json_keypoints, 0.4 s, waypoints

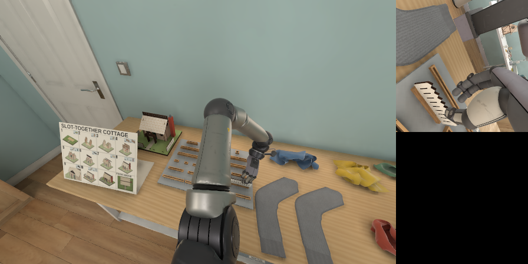R -49 -463 82, 29 0 -96, 1 100 0, 18, tips 12 24 105, 20 54 105, 5 54 105, -8 34 55. Base. Head -75 40. Camera 72 -85 640, 20 -74 -64, -96 -27 0
{"arm": {"points": [-84.0, -463.0, 196.9, -48.9, -481.9, 82.2, -48.7, -444.3, 82.3], "thumb": [12.4, 24.0, 104.5], "index": [19.7, 54.2, 104.9], "middle": [4.8, 54.1, 105.0], "ring": [-8.1, 33.8, 55.5]}, "base": [0.0, 0.0, 0.000], "head": [-1.301, 0.698]}

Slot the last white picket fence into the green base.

{"arm": {"points": [-80.7, -462.3, 179.5, -44.2, -481.6, 65.2, -44.3, -443.8, 65.1], "thumb": [12.3, 24.0, 104.5], "index": [19.7, 54.1, 105.0], "middle": [4.8, 54.2, 105.0], "ring": [-8.1, 33.9, 55.3]}, "base": [0.2, 0.0, 0.000], "head": [-1.299, 0.699]}
